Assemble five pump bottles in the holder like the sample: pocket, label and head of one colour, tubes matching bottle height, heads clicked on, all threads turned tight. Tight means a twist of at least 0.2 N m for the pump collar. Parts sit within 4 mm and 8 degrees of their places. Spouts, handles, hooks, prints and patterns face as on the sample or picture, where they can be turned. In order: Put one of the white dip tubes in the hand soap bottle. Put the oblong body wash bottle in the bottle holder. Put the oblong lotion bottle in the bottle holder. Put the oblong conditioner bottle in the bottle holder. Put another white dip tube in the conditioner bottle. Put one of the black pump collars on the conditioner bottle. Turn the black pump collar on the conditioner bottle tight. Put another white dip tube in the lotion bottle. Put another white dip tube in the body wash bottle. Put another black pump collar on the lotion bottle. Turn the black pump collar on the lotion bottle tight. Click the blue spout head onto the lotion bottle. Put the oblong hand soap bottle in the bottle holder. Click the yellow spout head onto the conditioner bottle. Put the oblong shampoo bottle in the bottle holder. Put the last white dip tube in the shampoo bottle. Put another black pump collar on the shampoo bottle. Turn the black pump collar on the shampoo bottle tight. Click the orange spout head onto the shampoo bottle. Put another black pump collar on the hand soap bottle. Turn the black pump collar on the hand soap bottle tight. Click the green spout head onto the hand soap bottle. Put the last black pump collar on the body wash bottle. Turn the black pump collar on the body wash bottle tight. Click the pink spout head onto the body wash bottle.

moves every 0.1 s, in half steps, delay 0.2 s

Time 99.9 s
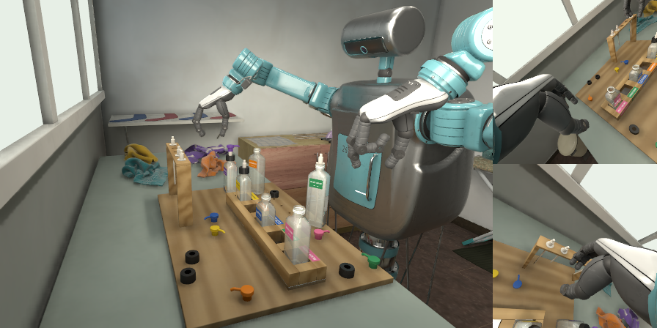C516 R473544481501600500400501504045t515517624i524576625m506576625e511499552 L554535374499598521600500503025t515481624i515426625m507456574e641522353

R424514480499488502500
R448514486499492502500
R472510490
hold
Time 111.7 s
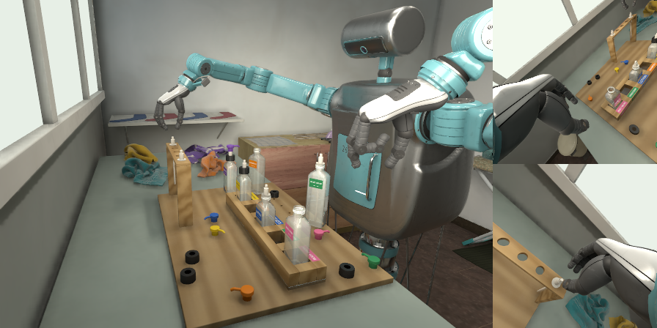C516 R438545510500600500406500466024t515527625i524566625m506567625e513507568 L554535374499598521600500503025t515481624i515426625m507456574e641522353

R502552501
R500544500
R500532500
R500516500
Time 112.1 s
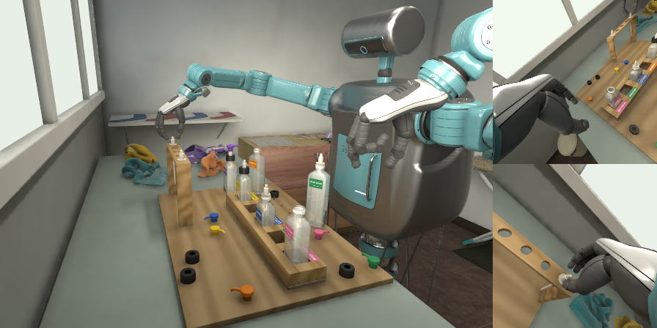C516 R439554510500600500406500467024t515527625i524566625m506567625e513511570 L554535374499598521600500503025t515481624i515426625m507456574e641522353

hold
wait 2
Rt500506500i500495500m500495500
hold
Ri500495500m500495500
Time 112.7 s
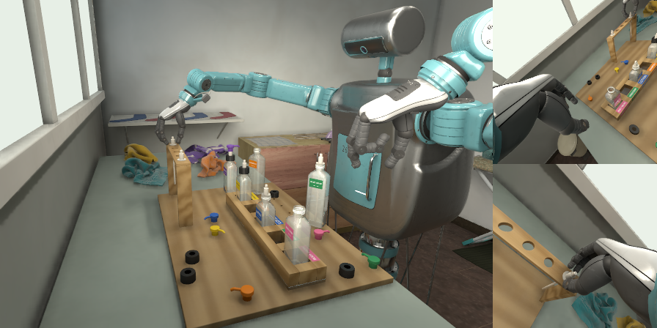C516 R439557510500600500406500466024t515527625i524566625m506567625e513513570 L554535374499598521600500503025t515481624i515426625m507456574e641522353

Rt500505500i500495500m500495500
Rt500505500i500495500m500495500
Rt500500499i500495500m500495500
Rt500499499i500494500m500495500
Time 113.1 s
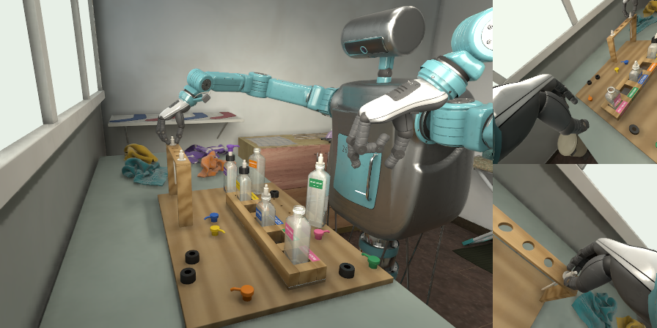C516 R439557510500600500406500467013t515533625i524560625m506561625e513513570 L554535374499598521600500503025t515481624i515426625m507456574e641522353

Ri500494500m500495500
Ri500494500m500495500
Rt500503499i499499499m500500499
Rt501508499i499499499m500499499
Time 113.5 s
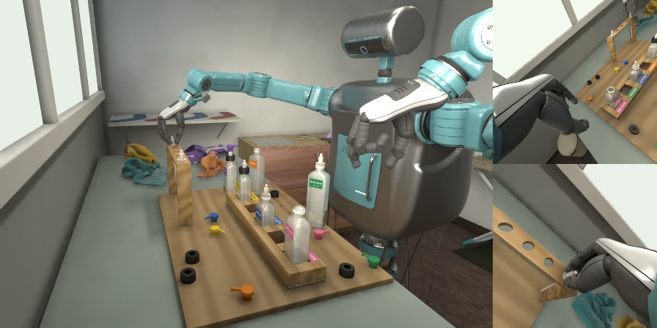C516 R439557510500600500406500467008t515532624i524554626m507555626e513513570 L554535374499598521600500503025t515481624i515426625m507456574e641522353

Rt501509498i499498498
R500492500t501507498i500500499
R500478500t501505498i500501499
R500456500i500501499
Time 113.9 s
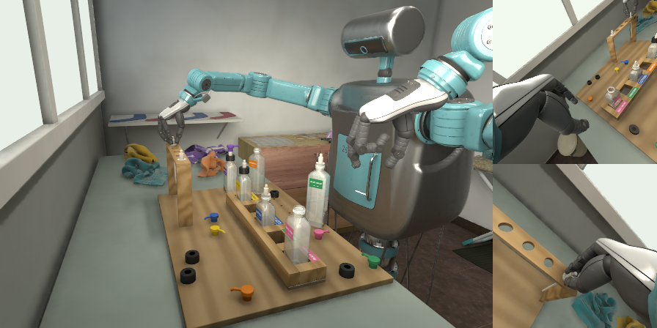C516 R439557510500600500406500466006t515533624i523551626m507555625e513513570 L554535374499598521600500503025t515481624i515426625m507456574e641522353

R500432500i500501499e505468491
R500414500t502506499i500501499
R500408500
R501408498
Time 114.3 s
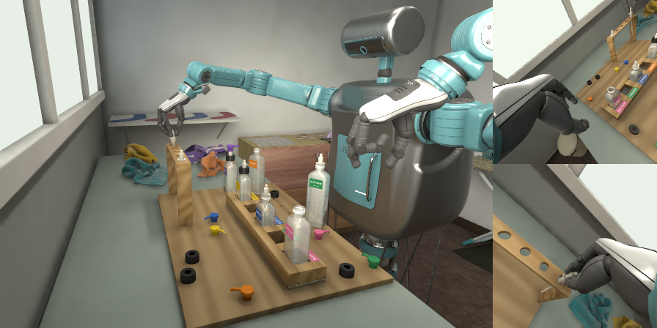C516 R439549510500600500406500466006t514532624i523551626m507554625e513509569 L554535374499598521600500503025t515481624i515426625m507456574e641523353

R500410500
R504412495
R511416487500496500500e506458470
R528434467502490501500
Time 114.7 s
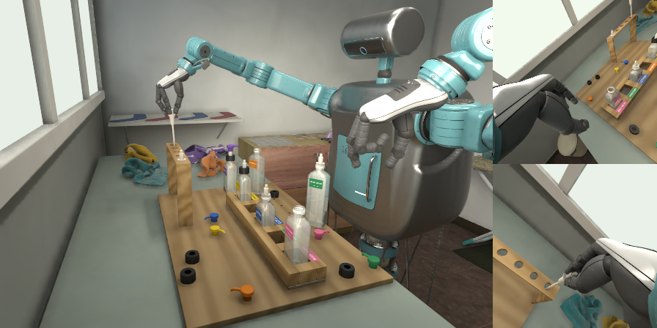C516 R439530510500600500406500467006t514532624i523551626m507554625e514502565 L554535374499598521600500503025t515481624i515426625m507456574e641523353

R550458441502482501500
R565480423500478500500
R569486418500476500500
R571486417500474500500e504482482
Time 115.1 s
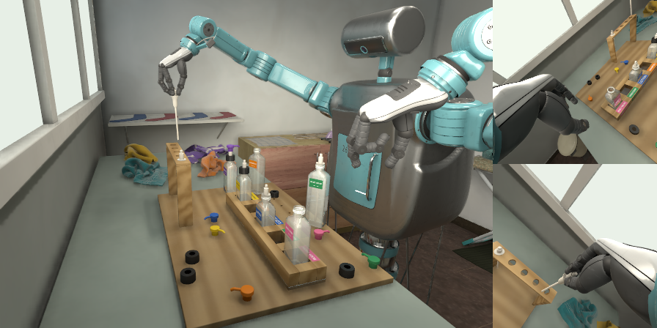C516 R445516504500600501408500460006t514532624i523551626m507554625e515495560 L554535374499598521600500503025t515481624i515426625m507456574e641522353

R571484417500474500500i500502499
R571484419498476499500
R569484418498476499500i500500499
R569484418501476498500t501504499i500498499
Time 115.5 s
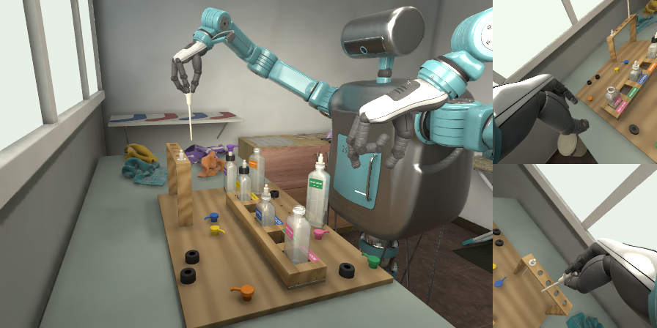C516 R459513486499600501417500444006t514533624i523552626m507555625e516492556 L554535374499598521600500503025t515481624i515426625m507456574e641522353

R571486417501474498500e502482456
R571490417500474500500e504482457
R571496417498474499500e503488454
R569504416498476499500e502494452
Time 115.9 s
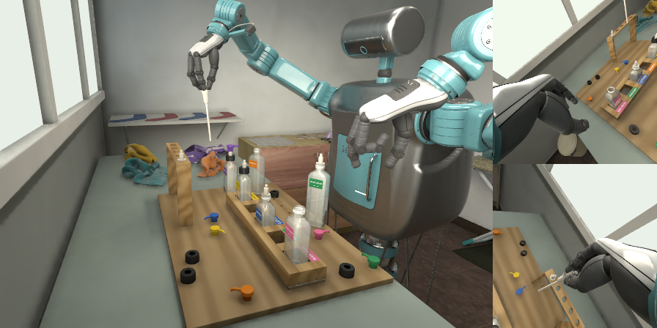C516 R474509469500600501428500430006t516534624i524554626m507555626e516489548 L554535374499598521600500503025t515481624i515426625m507456574e641522353

R569510416500476500500t500504499e501500449
R569516418500474500500e501500448
R568524420498474499500e501504448
R568528420498476499500e503506444
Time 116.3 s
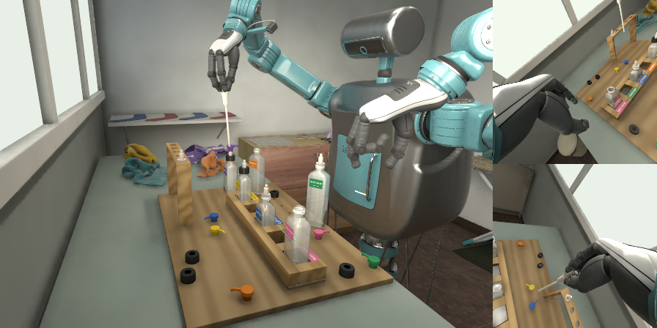C516 R489510451499600501442500418006t516534624i524554626m507555626e516487538 L554535374499598521600500503025t515481624i515426625m507456574e641522353

R568530420500476500500t500505499e504510440
R568530420500474500500e507510437
R568530420500474500500i499497499e510514434
R568530420498476499500m499497498e515512431
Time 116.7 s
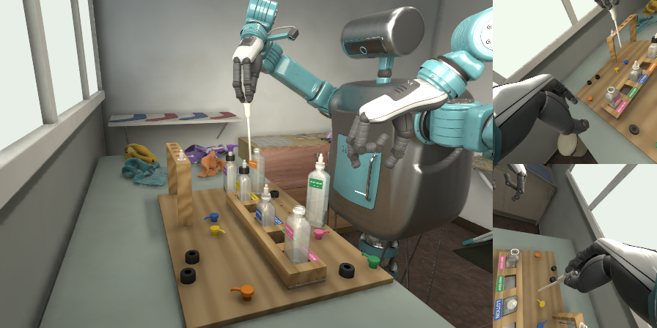C516 R503515434499600500458500409006t515534624i524554626m507555626e517488526 L554535374499598521600500503025t515481624i515426625m507456574e641522353

R568530420498476499500
R567530422500476500500
R564528425500476500500
R553522438500480500500
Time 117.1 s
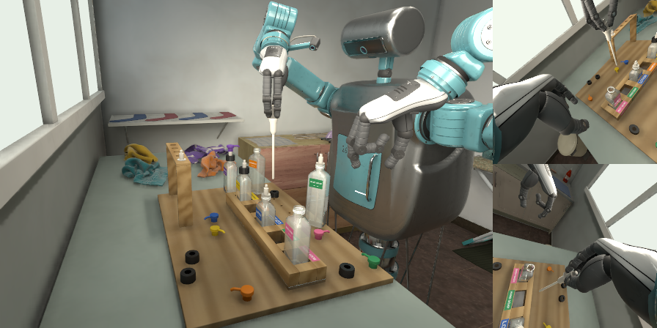C516 R517521417500600500475500403006t515534624i524554626m506555625e520491511 L554535374499598521600500503025t515481624i515426625m507456574e641523353

R537516456498486499500t501506498i499496499m500496499e522508461
R521508476e515496480
R507502492500498500500e508496494
hold
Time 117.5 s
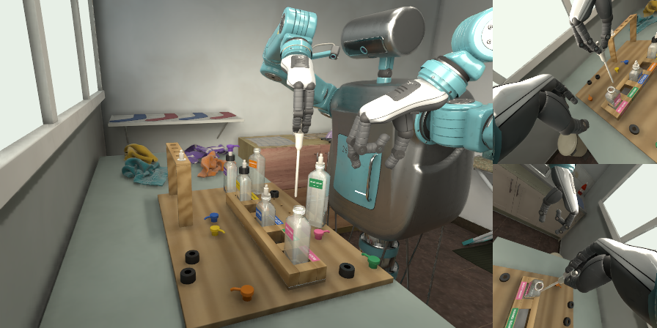C516 R529526404500600500489500401006t515534624i524553626m506555625e525494498 L554535374499598521600500503025t515481624i515426625m507456574e641523353

hold
hold
R501504503493500502500
R503510503486500504500
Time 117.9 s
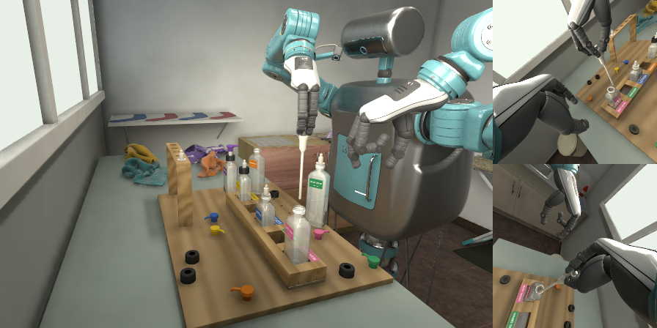C516 R530527403500600501490500400005t515534624i524553626m506554625e527494497 L554535374499598521600500503025t515481624i515426625m507456574e641523353

R502522505487500502500
R501532504491500501500
R499544502
R500556500
